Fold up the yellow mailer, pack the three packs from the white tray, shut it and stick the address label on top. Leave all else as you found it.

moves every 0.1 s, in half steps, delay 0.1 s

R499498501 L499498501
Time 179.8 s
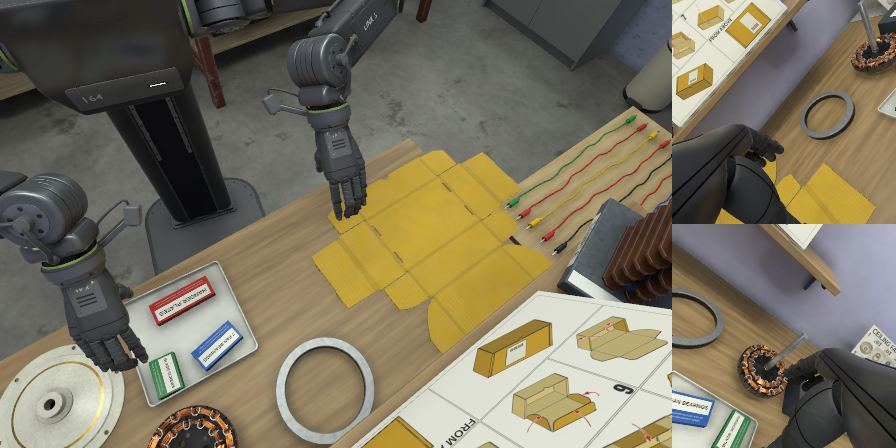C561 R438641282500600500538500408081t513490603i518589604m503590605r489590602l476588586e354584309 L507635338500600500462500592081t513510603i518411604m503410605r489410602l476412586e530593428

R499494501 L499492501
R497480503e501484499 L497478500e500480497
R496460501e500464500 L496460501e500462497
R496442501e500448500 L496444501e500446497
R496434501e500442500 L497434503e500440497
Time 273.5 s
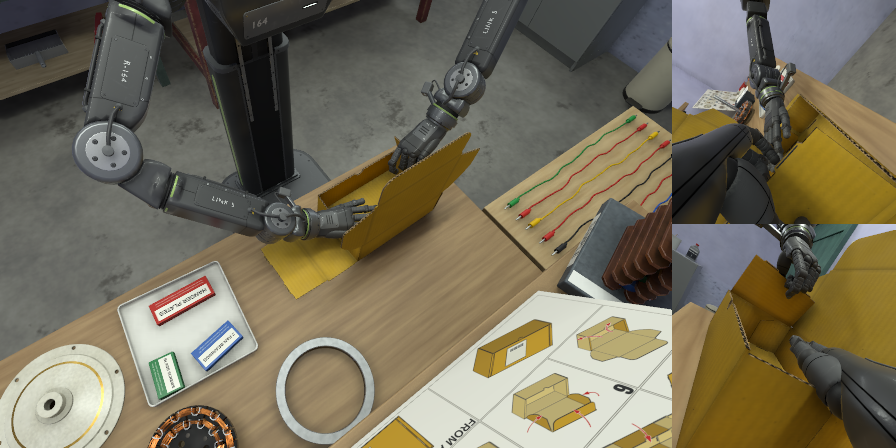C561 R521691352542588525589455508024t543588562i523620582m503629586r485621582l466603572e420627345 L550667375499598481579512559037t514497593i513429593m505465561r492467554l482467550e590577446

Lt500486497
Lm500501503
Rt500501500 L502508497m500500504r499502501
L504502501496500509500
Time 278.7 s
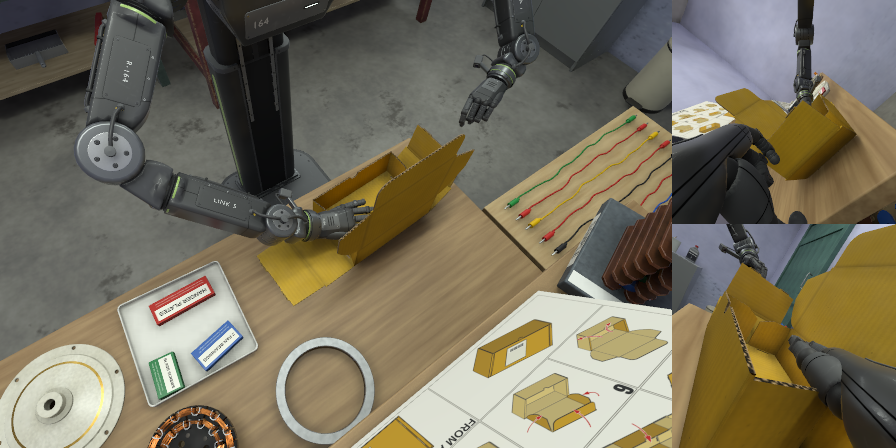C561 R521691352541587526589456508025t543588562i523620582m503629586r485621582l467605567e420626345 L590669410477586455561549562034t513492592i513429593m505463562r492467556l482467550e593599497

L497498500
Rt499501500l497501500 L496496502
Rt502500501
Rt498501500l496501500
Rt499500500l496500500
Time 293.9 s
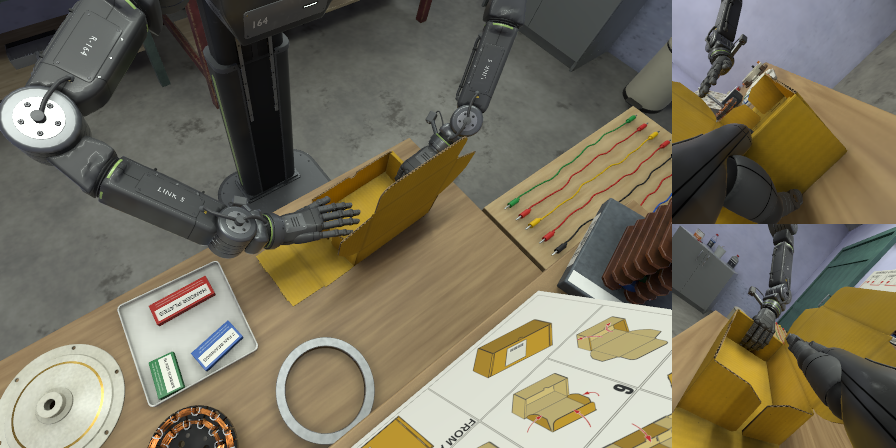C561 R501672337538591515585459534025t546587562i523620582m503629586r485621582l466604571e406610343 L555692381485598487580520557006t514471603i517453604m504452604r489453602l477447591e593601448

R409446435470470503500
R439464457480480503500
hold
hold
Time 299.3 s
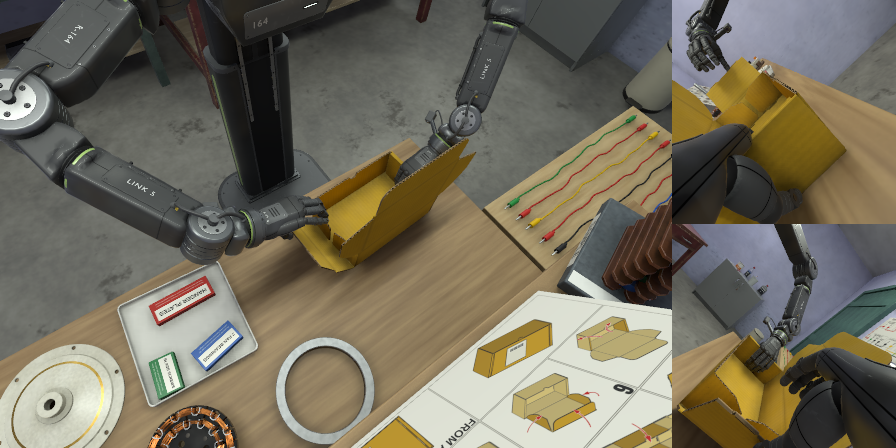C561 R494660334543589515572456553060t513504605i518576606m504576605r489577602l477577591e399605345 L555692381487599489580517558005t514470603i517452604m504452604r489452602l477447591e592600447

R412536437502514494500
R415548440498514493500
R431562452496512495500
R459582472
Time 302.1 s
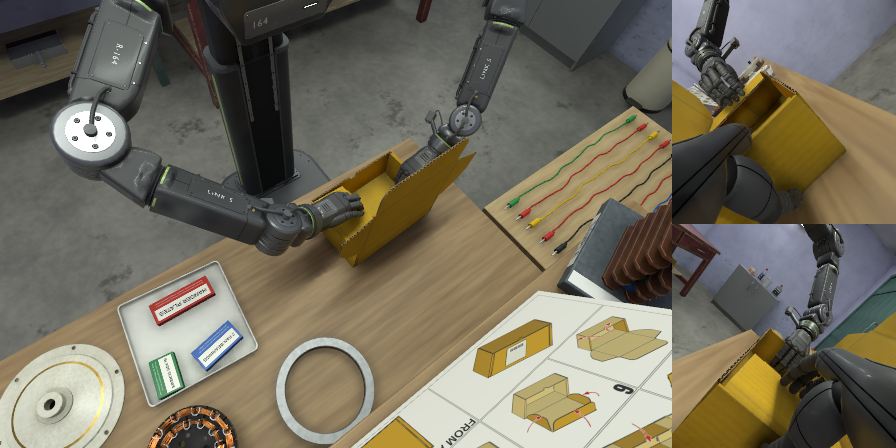C561 R514677350528593522573464558064t513500604i518577606m504577605r489577602l477577591e422612339 L555692381487599489580516558005t514470603i517452604m504452604r489452602l477447591e592600447

Rt500509501i500497500m500497500
Rr500496500l500498500
Rt500509501r500498500l500499500
hold
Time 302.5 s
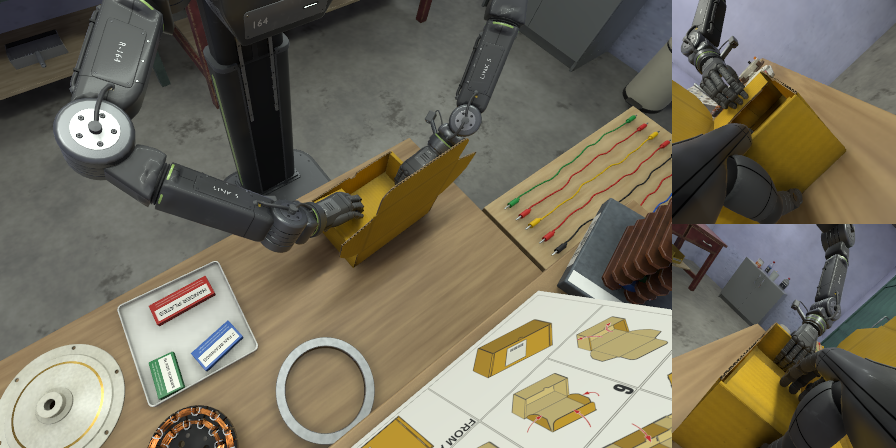C561 R514678350524595520574469559062t513501605i518575606m504576605r489573602l477573592e424610339 L555692381487599489580516558005t514470603i517452604m504452604r489452602l477447591e592600447

R502504501500500500500
R500510500498498503500l499503499
R498518496494494505500
R496526495492494507500
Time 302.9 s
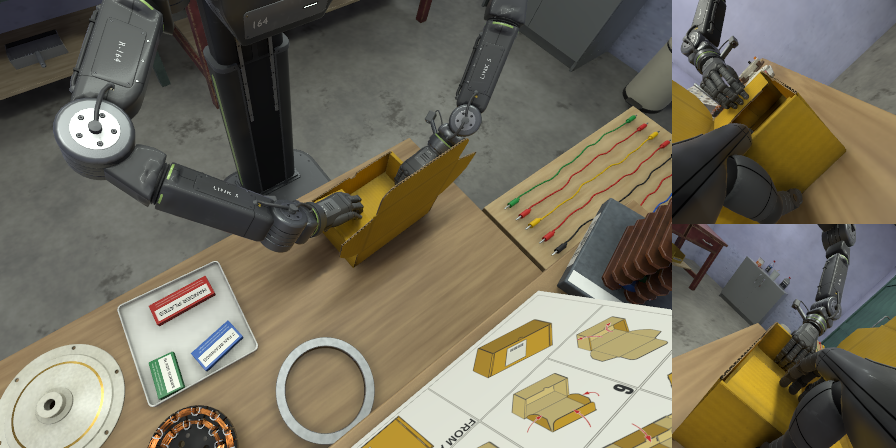C561 R514679350523595519574470560061t512502605i518575606m504576605r489572602l478570593e424610338 L555692381487599489580517558005t514470603i517452604m504452604r489452602l477447591e592600447

R495528494494496508500
R494528495493498510500t500506500i500497500m500497500r500499500l499502499
R494526495493500510500i500496500m500497500l499502499
R492526494492500507500i500495500m500496500r500498500l499501499
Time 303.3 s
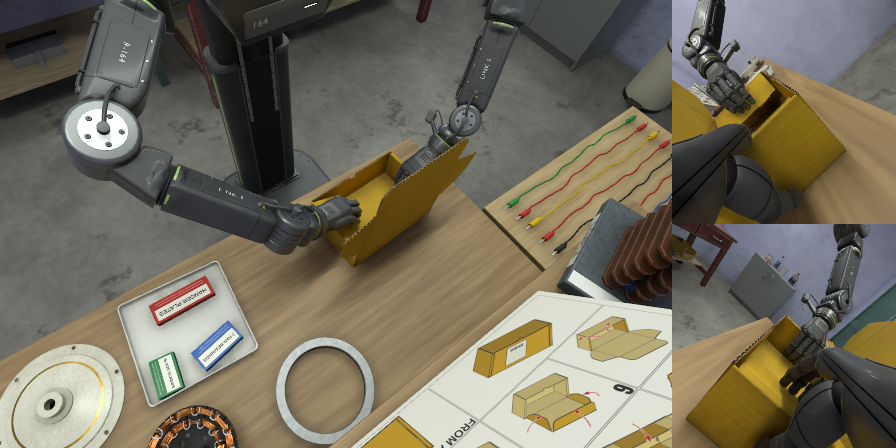C561 R513683349519597516574475563056t513507605i518575606m504575605r489572602l477570593e427610338 L555692381487599489580517558005t514470603i517452604m504452604r489452602l477447591e592600447

R492524494t500504500i500495500m500496500r500497500l500500499
R492524494498500503500t500505499r500496500l500500498
R492520494t500506499i500496500m500496500r500496500l499499498
R493516492t500506499i500495500m500496500r500495500l499498498
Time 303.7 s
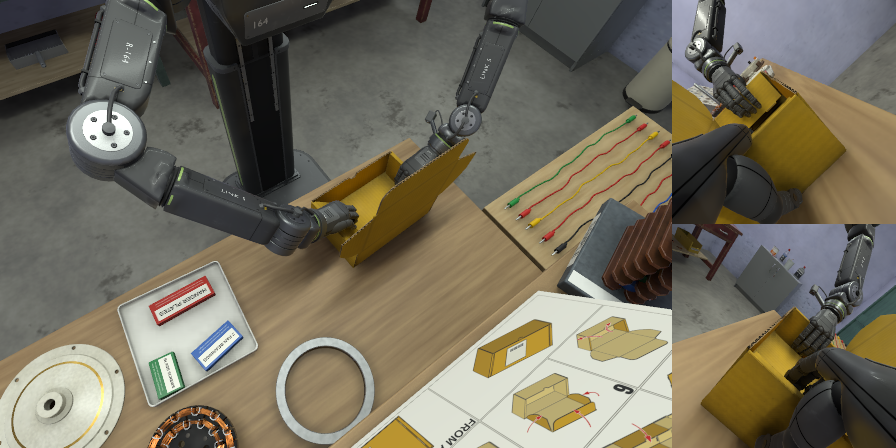C561 R512686348516598513575479563047t513511605i518571605m503571605r489569602l478568594e427611338 L555692381487599489580516558005t514470603i517452604m504452604r489452602l477447591e592600447

R495510494t500505500i500495500m500495500r500499500l499497499
Rt500504500i500495500m500495500r500499500l500497500
Rt500505500i500494500m500495500r500499500l500496500
R500500500t500506499i500493499m500494500l500496500 L500500500500500500500
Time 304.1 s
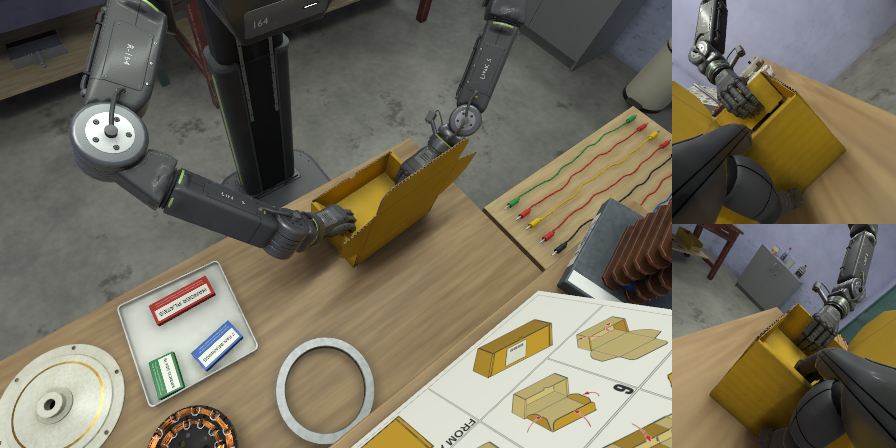C561 R511688348515598513575480563037t513518604i518567606m504567605r489566602l477565592e427612338 L555692381487599489580516558005t514470603i517452604m504452604r489452602l477447591e592600447

Rt500508498i500493499m500494499l500496500
Rt501509498i500493499m500494499r500498500l500497500 Lt501487495i500507498m500503499
Rt501511498i500493499m500495499l500497500
Rt501512497r500498500
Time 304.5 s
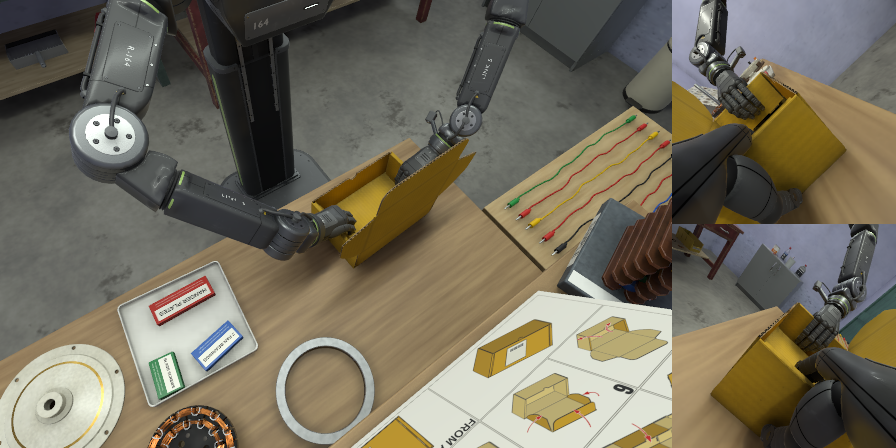C561 R511688347515598513575480563030t513520604i518562605m504562605r489565602l477560592e427611338 L555692381487599489580517557005t514470603i517452604m504452604r489452602l477447591e592599447

Rt501514497i500494499m500496500r500498500l500498500
Rt501516496i500494499m500496499r500498500l500498500
Rt502516496i499493499m500495499r500497499
Rt502518495i499493499m500495499l500498500
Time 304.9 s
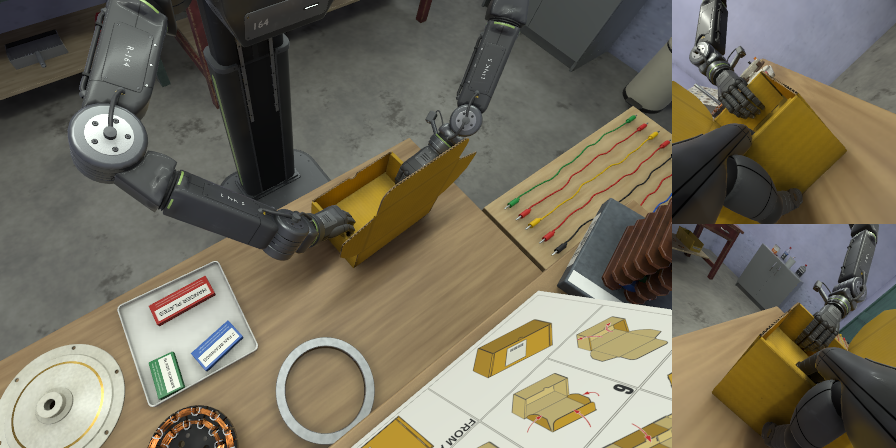C561 R511688347515598513575480563025t513522604i518559605m504559605r489563602l476558592e427611338 L555692381487599489580517557005t514470603i518452605m504452604r489452602l477447591e592599447

Rt502519494i499492498m500495499r500497500
R500500503t502520494i500491498m500494499l500498500
R499502502t502522493r500498500
R497502500t503523492i500490497m500494498r500497500
R494502498t503524491l501498500
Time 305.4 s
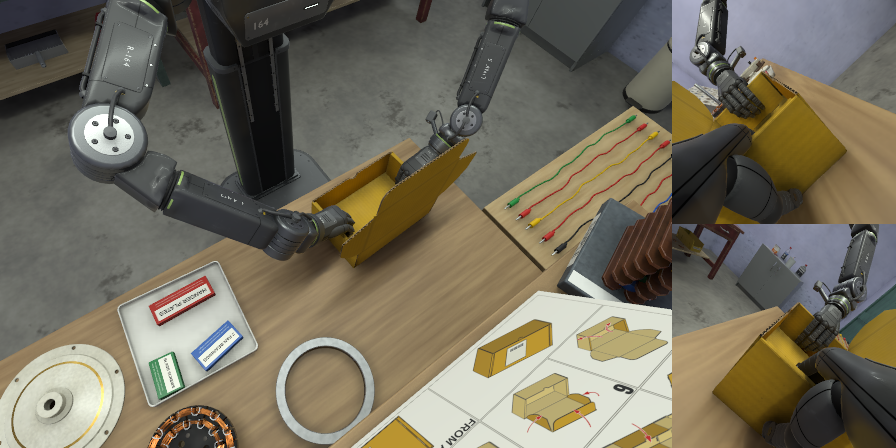C561 R511688347515598513575480563023t513523604i517558605m503558605r489559602l476556592e427611338 L555692381487599489580517557005t514470603i518452605m504452604r489452602l477447591e592599447

R494502498i500489497m500493498r500497500
R494500498t503524491r500497499
R494498498t503525490i500486496m500491497r500496499
R494498498t503526489i499485496m501490497
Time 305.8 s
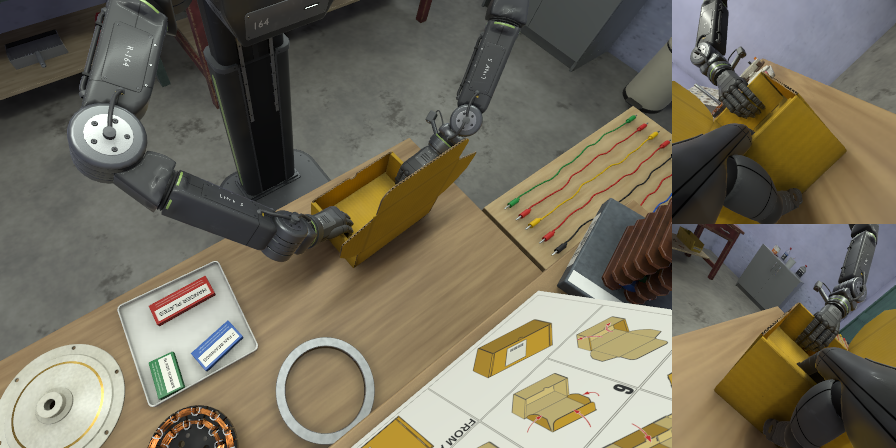C561 R510689347515598513575480563021t513525604i518558605m503558605r489558602l477555592e427611339 L555692381487599489580517557005t514470603i518452605m504452604r489452602l477447591e592599447

Rt503527488i499484495m501489496 Li499508497m500504499r501502499
R496496499t503528487l500497499
Rt503529487i499483495m500488496
Rt504530486i499482494r501496499
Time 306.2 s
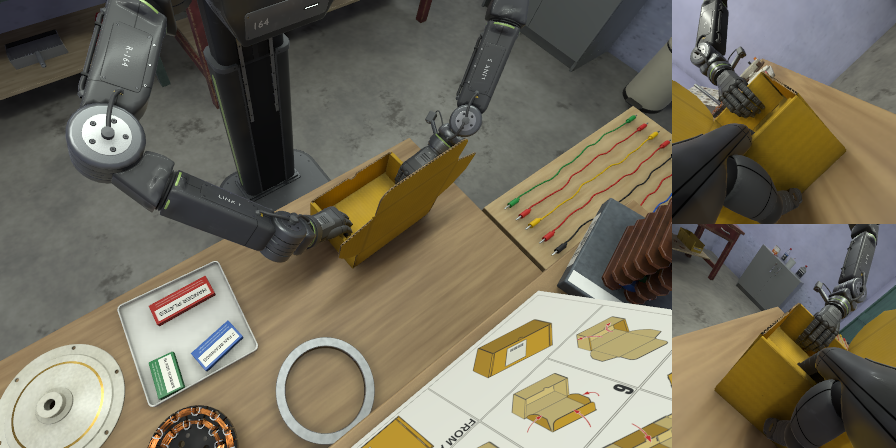C561 R510688346515598513575480564020t513525604i518558605m504558605r489557602l477555592e426611339 L555692381487599489580517557005t514469603i517452605m503452605r490452602l477447591e592599447

hold
Rt504531485i500481494r501495499
Rt504532484m501487496
hold
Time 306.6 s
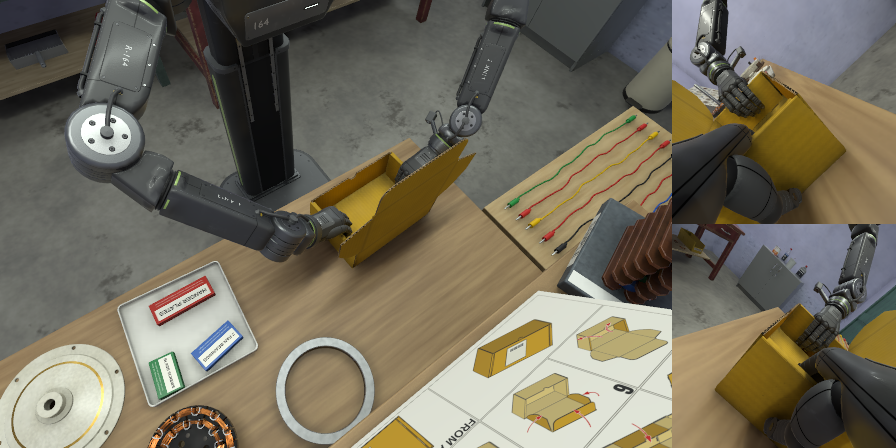C561 R509688346515598513574480564019t513526604i517557605m503557605r490557602l476555591e426611339 L555692381487599489580517557005t513469603i517452605m503452605r490452602l477447591e592599447

hold
hold
Rt504533483i499482494m500488496r500496499l500498500
hold
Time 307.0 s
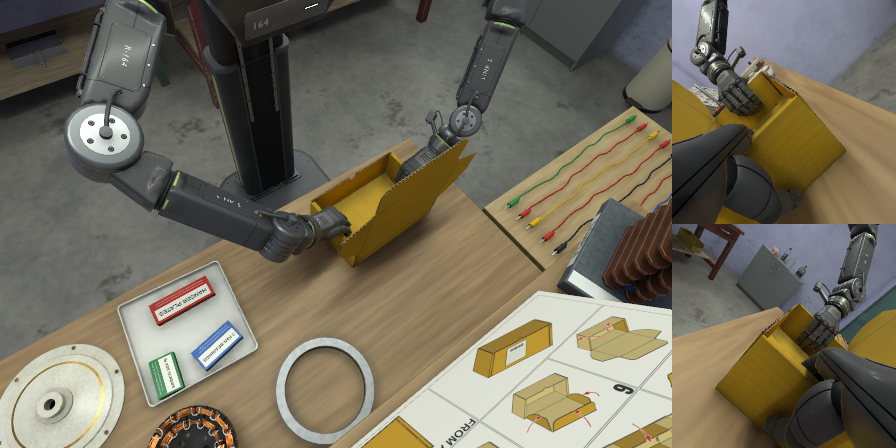C561 R509688346515598513575480563015t513527603i518554605m504554605r490555602l477554591e426611339 L555692381487599489580517557005t513469603i517452605m503452605r490452602l477447591e592599447

hold
hold
hold
Ri499485494r500497500l500498500
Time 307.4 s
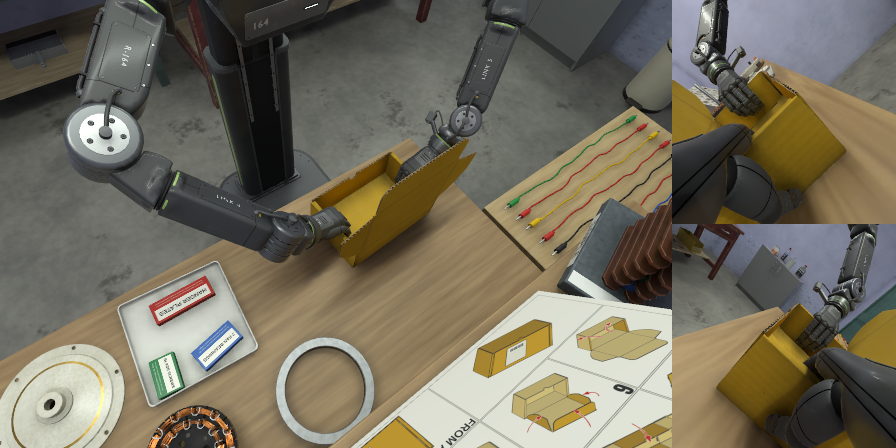C561 R509688346515598513575480563011t513529603i518552605m504552605r490553601l477553591e426611339 L555692381487599489580517557005t513469603i517452605m503452605r490452602l477447591e592599447

hold
Lt501487496i500509497m500505498l499500500
hold
Rt505532482r500497499l500498500
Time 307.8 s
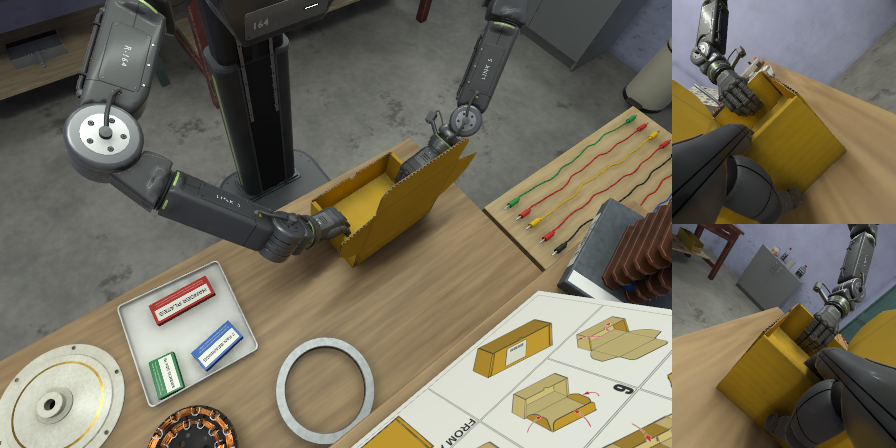C561 R509688346515598513575480563010t513529603i517551604m504551605r490552602l477552591e426611339 L555692381487599489580517557005t513470603i517452605m503452605r490452602l477447591e592599447

hold
hold
R500502503t504528486i500489496m500493497l500497500 Lt501486495r500501500l501500500
R500506503t503525489i500491497m500495498
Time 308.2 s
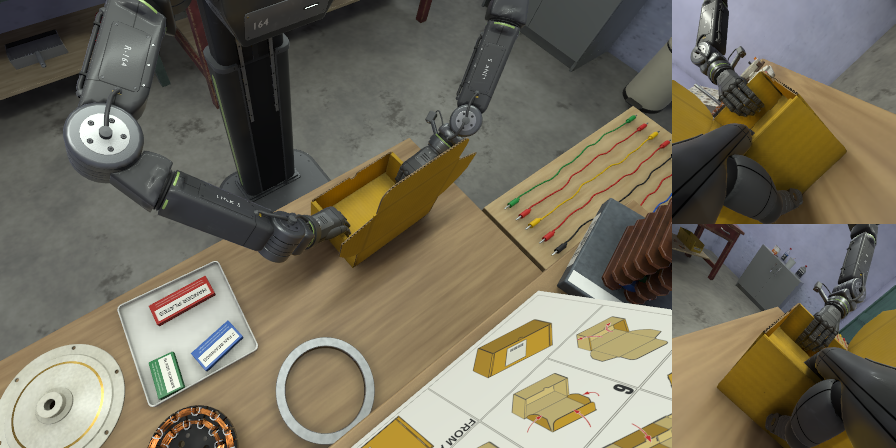C561 R509688346515598513575480563009t513529603i517551604m504551604r490551601l476551592e426611339 L555691381487599489580517557005t513470604i517453605m503453605r490452602l476447591e592599447

R500512503t503523490i500492498r500498500
R499516502t503521491i499493498r500499500
R499520502i499494498m499496498
R499522502t503520492l501498499
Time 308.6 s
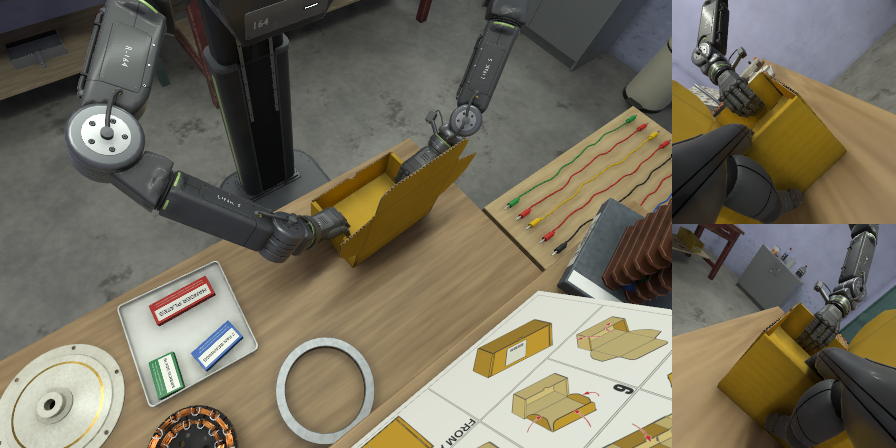C561 R509689346516598513575480563010t513529603i518551605m504551604r490551602l476551592e426612339 L555691381487599489580517557005t513470604i517452605m503453605r490452602l477447591e592599447

R500524503t502518493r500498499
R500526503i500491497
R500526503m501495499l501498500
R500526503r500498500
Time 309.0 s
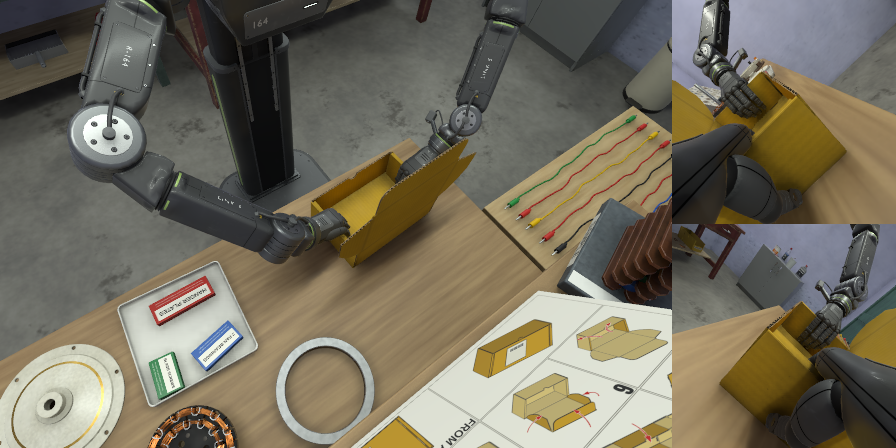C561 R509690346516598513574480564009t513530603i518552605m503552604r489552601l477551592e426613339 L555691381487599489580517558005t513470604i517452605m503453605r490452602l477447591e592599447

R500526503i499491497r500499500
hold
hold
hold
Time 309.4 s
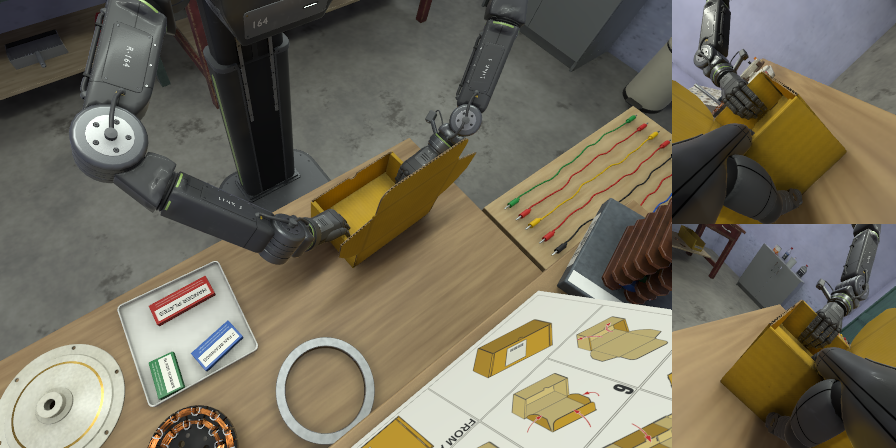C561 R509691346516598512574480564010t514530603i518552605m504552605r489552602l477552592e427613339 L555691381487599489580517558005t513470604i517452605m503453605r490452602l477447591e592600447

hold
R500524503t501515494i500492497
R499526504t501515495m500495499
Rt501514495i500493498m500496499
R498526503
R498528503
Ri499493498
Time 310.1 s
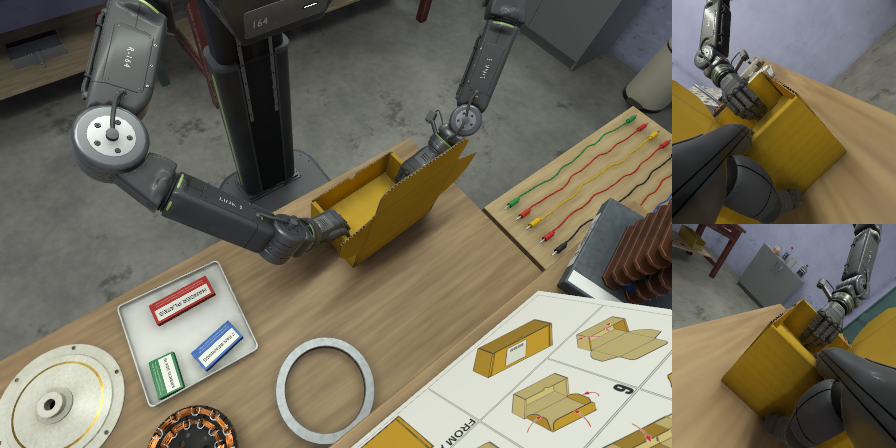C561 R509691346516598512574480564010t514529603i518552605m504552605r489552602l477552592e427613339 L555691381487599489580517558005t513470604i517452605m503452605r490452602l477447591e592600447

R498528503t500514496
R498530503 Lt502486495m501505497r499501500
hold
R498530503502502501500
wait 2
R498528503t501516494
R498520503t502526488i499487495m500493497r501497499l500497499
R498512503t503531483i499483493m500491496r501496499
R499508502
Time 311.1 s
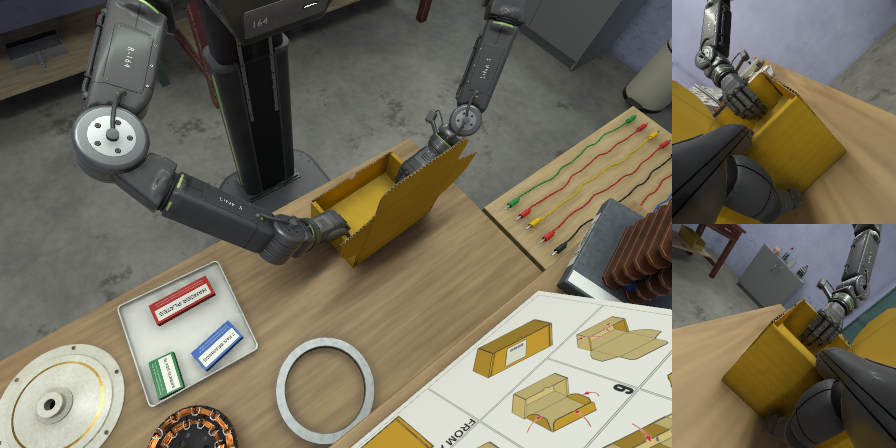C561 R509691346516598512574480564010t514529603i517552604m503551605r490552602l477551592e427614339 L555691381487599489580517557005t513470604i517452605m504453605r489452603l477447591e592600447

R499504502 Lr501502499
Rr500496499
R500502503t504530483
Ri501486494
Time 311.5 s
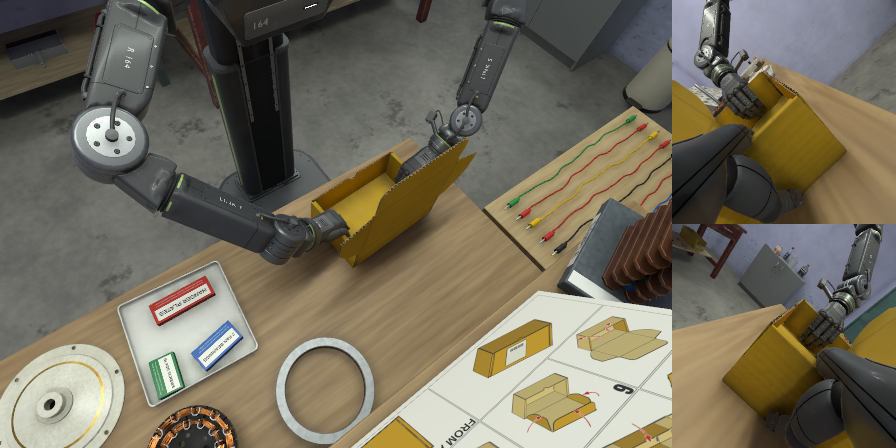C561 R509691346515598512574481564007t513530603i516549604m503549604r490549601l476550592e427613339 L555692381487599489580517557005t513470604i517453605m504453605r489452602l477447591e592599447

R500502503
Ri501487494
R500500503t504530483
hold
Rm501495497r500498499
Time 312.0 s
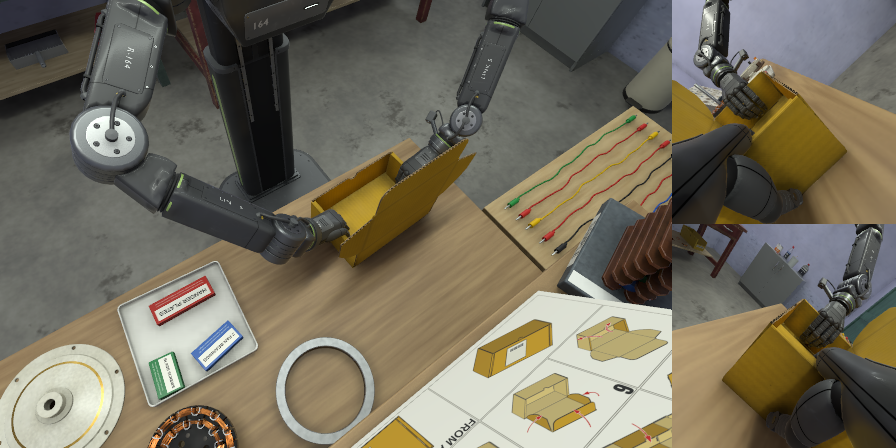C561 R509691346515598512574481564005t514531603i518548604m503548604r490549601l476550591e427613339 L555692381487599489580517557005t513470604i517453605m504453605r489452602l477447591e592599447

hold
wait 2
Rm500495498
Rm500496499r500498500l501499500
R500502503
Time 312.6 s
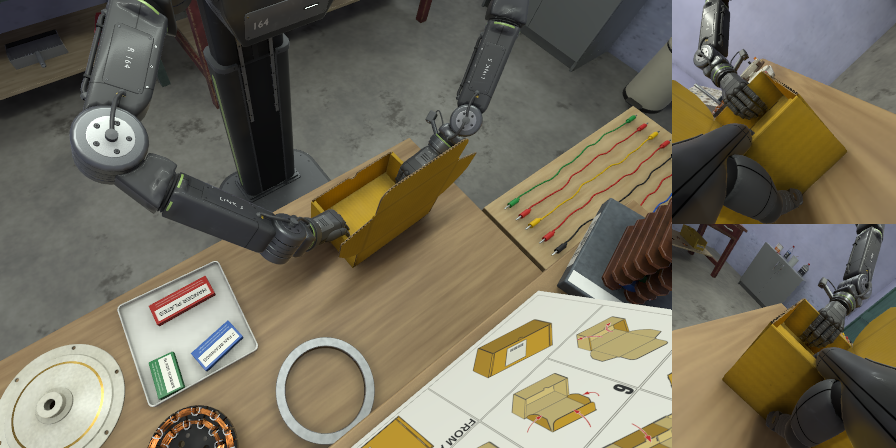C561 R509691346515598512574481564004t514531603i518547603m504548603r490548601l477549591e427612339 L555691381487599489580517557005t513470604i517453605m504453605r489452602l477447591e592599447

hold
Rr501497499
R500500503t504530483
hold
Lt502485494i500509496r500501500l500499501
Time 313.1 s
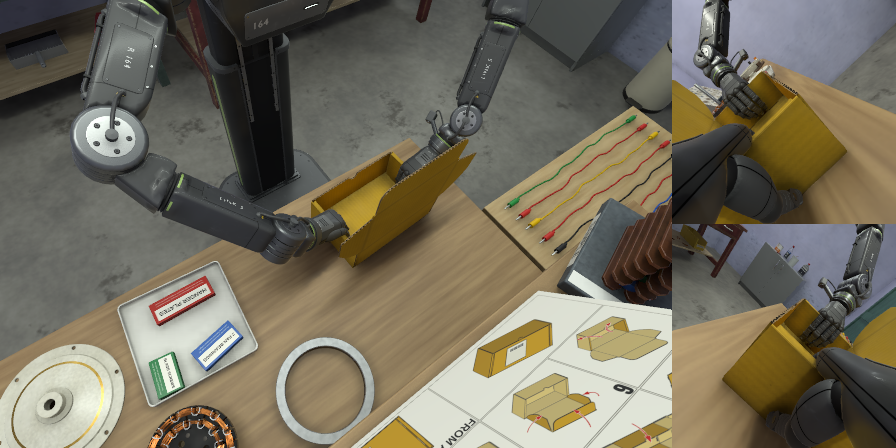C561 R509691346515598512574481564004t514531603i518547603m504547604r490547601l477549591e427613339 L555692381487599489580517557005t513470604i517453605m504453605r489452602l477446592e592599447

Ri498489495
hold
Rt505530483i499489495m500497498 Lm500504498l500502500
Rt505529484i500490496
R500506503t504528485
R500510503i500491496m500498499
R500516503t504527485
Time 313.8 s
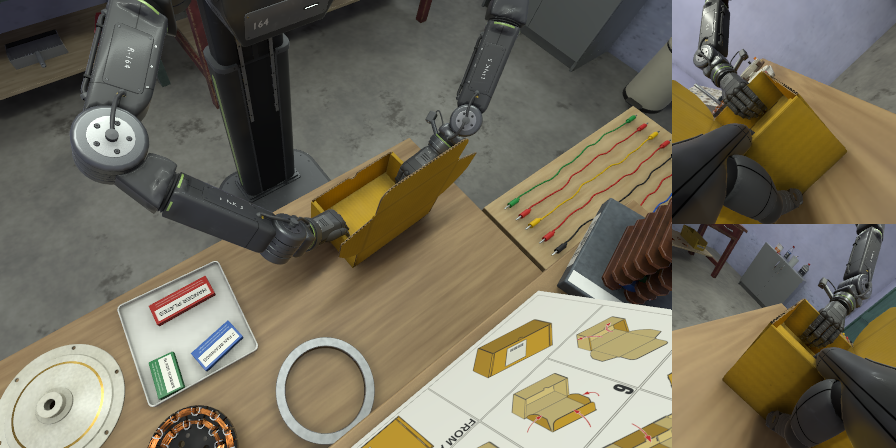C561 R509691346515598512574481564005t514531603i517547603m504548603r490547601l477549591e427613339 L555692381487599489580517557005t514470604i517453605m504453604r489452603l476447592e592599447

R500522503t504526486
R500524503
R500526503t502525487m500496498r500498499
Rt502525488 Lr500502499l501502500
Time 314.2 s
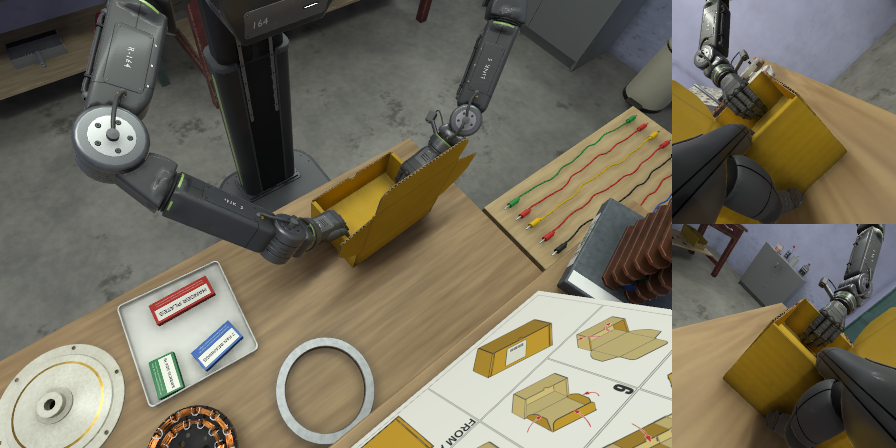C561 R509691346515598511574481564004t514531602i517547603m504548603r490547601l477549591e427613339 L555691381487599489580517557005t513470604i517453605m504453605r489452603l476447592e592599447

R499528504
Rr500499500
hold
hold
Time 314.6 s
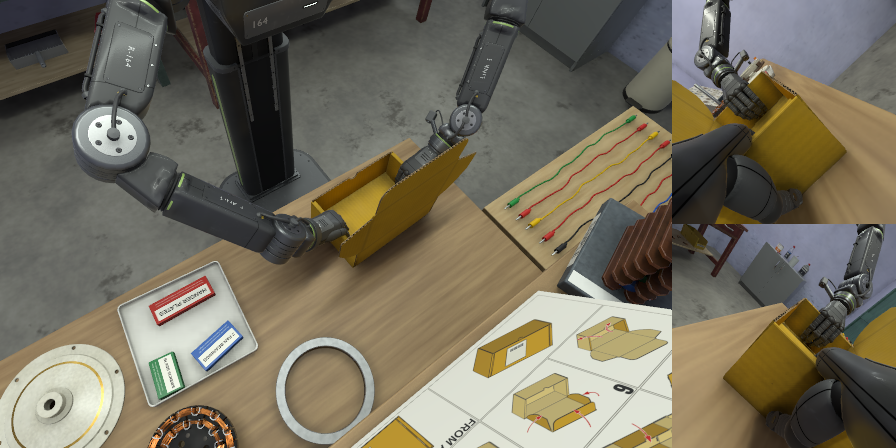C561 R509691346515598511574481564004t514531602i517547603m504547603r490547601l477549591e427613339 L555691381487599489580517557005t513470604i517453605m504453605r489453602l477449592e592600447

R499530504r500498499
hold
Rt502520491i500494497m500498499r500499500
R500528503t501515495i500497499m499500500
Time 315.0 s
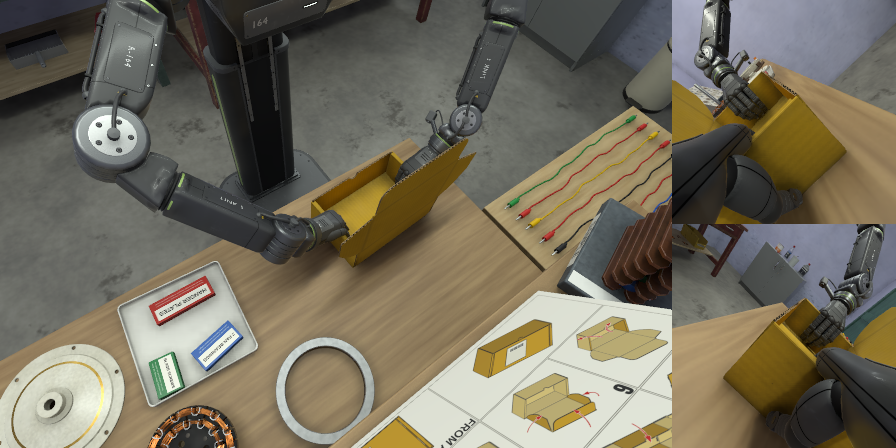C561 R509692346515598511574481564004t514531602i517547603m504547603r490547601l477549591e428613339 L555691381487599489580517557005t513470604i517453605m504453605r489453602l477449592e592600447

Rt500511497i500499500r500500501
Rt500509498i500500501m500501501l500501500
Rt500507498m500501501
R498528503t500506498i500501500m500502501
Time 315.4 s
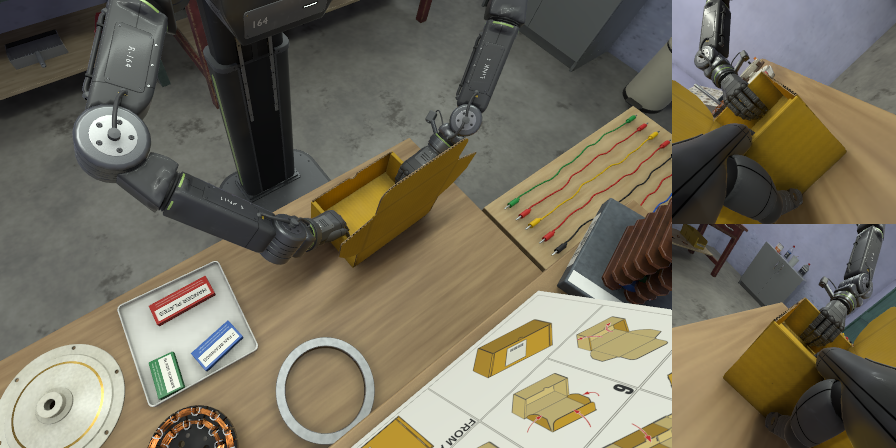C561 R509692346515598511574481564006t514530603i518548604m503548604r490548602l477549591e428614339 L555691381487599489580517557005t513470604i517453605m504453605r489453602l477449592e592600447

R498528503
Rt499505499
Ri500501500
hold
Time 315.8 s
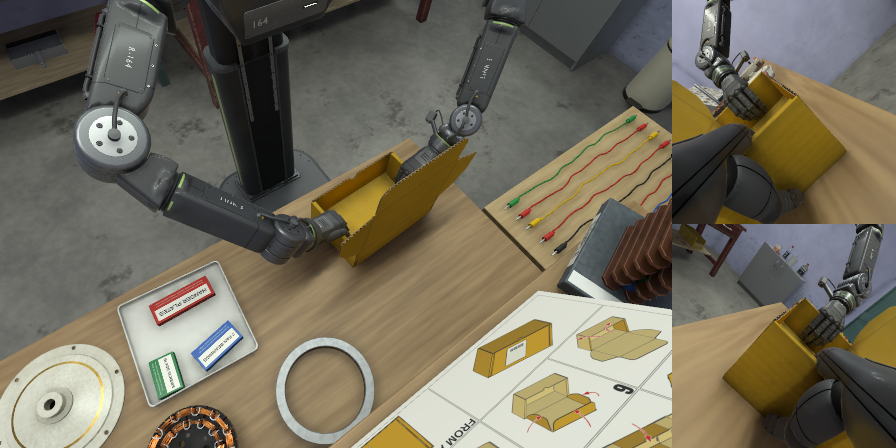C561 R510692346516598512574480564009t514528603i518549604m503550604r490547602l477550591e427614339 L555691381487599489580517557005t513470604i517453605m504453605r489452602l477449592e592600447

Rt500505499i500501501 Lt503485494r500501500l499500500
hold
Rt500505499 Lt502487495i500508497m500504498
R499514502t499500500i500505501m500505501r499505501l500503501 L498498499t501495498i500503499m500502499r500501500
R500498500t499487501i500515501m500515501r499516501l499513502 L498492499t500501500i500499500m500499500r500500499l501500500
R503492500t499477501i500524501m500523501r500527500l499521501 L498488499t500501500r500499500l501499500
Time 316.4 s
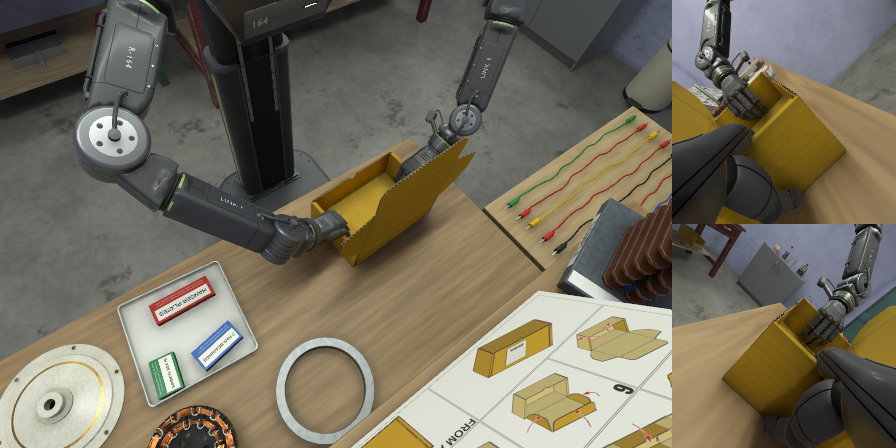C561 R510692346516598512574480564013t513527604i518552605m503552605r490550603l477552592e427614339 L555691381487599489580517557006t514471604i517452605m504452605r489452603l476449592e592599447

R501488498t499476500i500521500m500518500r500521500l500520499 L498486499t500501500i500498500m500498500r500498500l501498500
R499488502t500478499m500514499l501515497 L499488502t500501500i500498500m500497500r500497500l501497500
R496488502t500483498r500507499 L499488502t500504500i500495500m500495500r500494500l500494500
R498466503t500495500r500504499l501504499 L498466503t499510500i500490500m500489500r501491499l500490500
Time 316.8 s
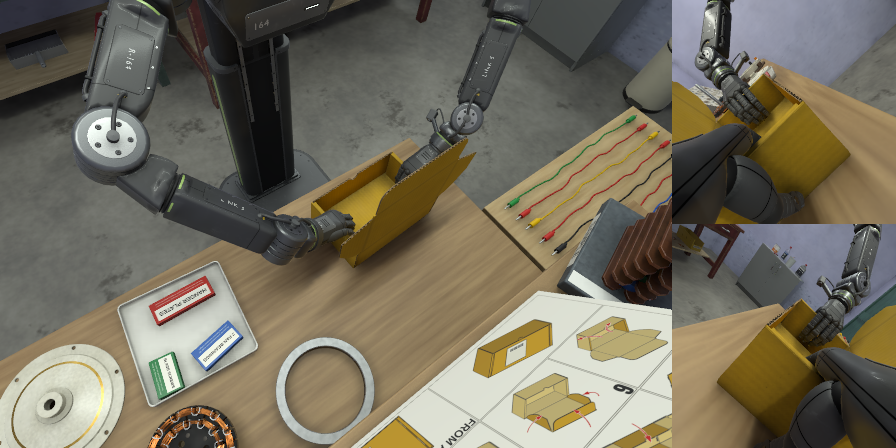C561 R510690346515598513575480563061t513502604i518575606m503574605r489573603l476575592e427613339 L555690381487599489580516558011t514473604i517450605m504450605r489450602l477446592e593598447

R499438502t500502500i500501500m500501500 L499438502t499515500i500485500m500486500r501487500l500487500
R496412499501502498500t500505501 L502414504500498500500t499518500i500482500m500482500r501484500l499483499e508440526
R488400499501506498500l500501500 L504400511499496502500t500517500i500482500m500483500r500481500l500484498e510442540
R465390494504518495500 L517390530495488506500r500487500e519456589
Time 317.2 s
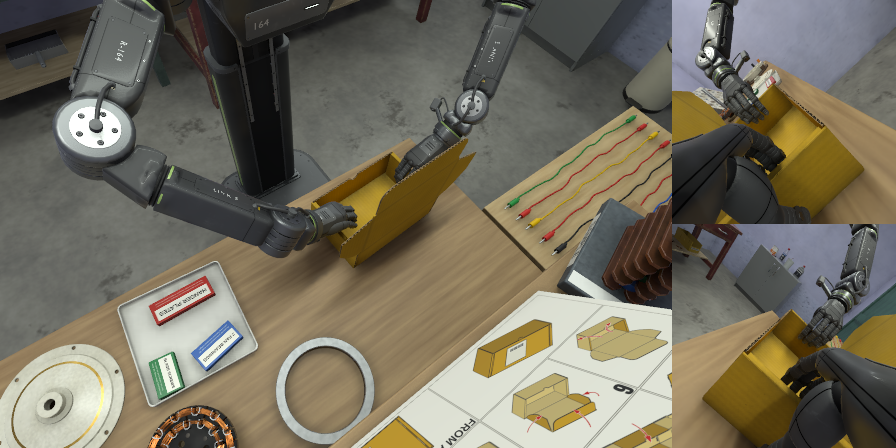C561 R510680345516598513575480563063t513501604i518576606m503576605r489577602l477577591e425608338 L555680381488599489580516558043t513489604i517433605m504433605r490435602l477430592e593591449

R436382490507530490500 L535382553490476510500m500493500r500491500e522472641
R411376486511542486500 L551376575486466515500e516494684
R396370485510550483500 L559372589484460518500e498516710
R390370483512554481500 L562372594483458520500e477536712
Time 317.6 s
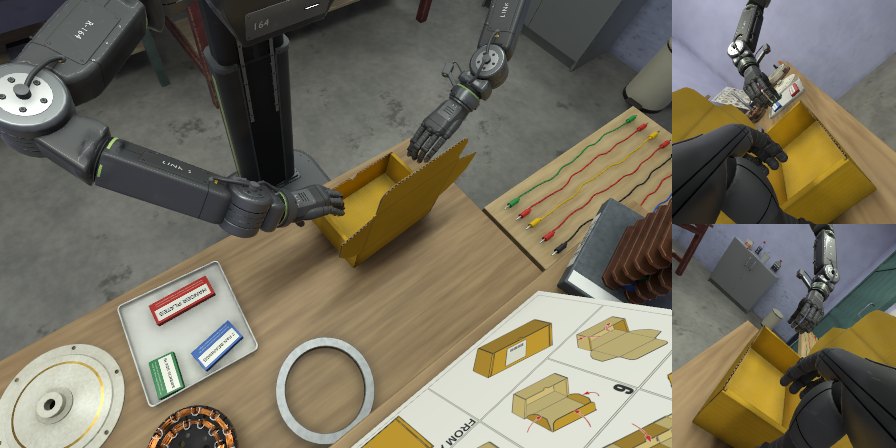C561 R500661343523596512583474548062t513502605i518576606m503576605r489577602l477578591e409598340 L561661389484597482570524567061t513498604i517424605m504424605r490423602l477422591e597585468

R390374483513554482500 L564376595483458520500e456548704
R417404488511542486500 L550406574488468513500e456540647
R450444493 L531446545
R480478497
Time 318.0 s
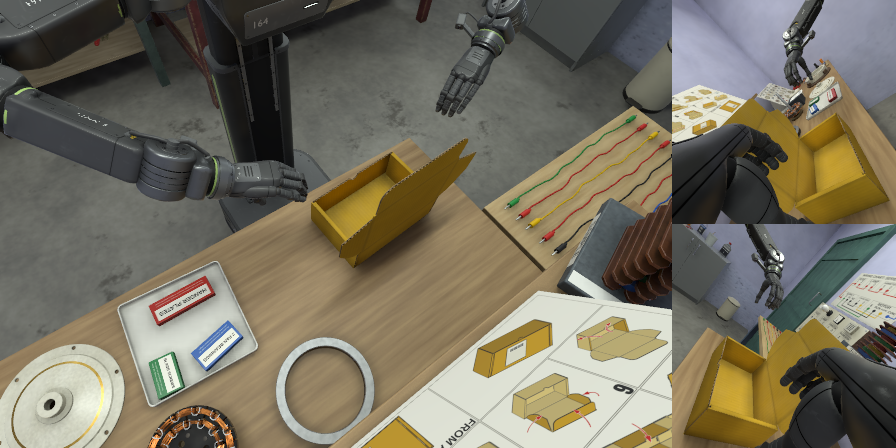C561 R485643341535593509590464523062t513502605i518576606m503576605r489577602l477578591e384593355 L570642402480593469552536577062t513498604i517424605m504423605r490423602l477422590e592591501

L506496505500498503500
hold
hold
hold
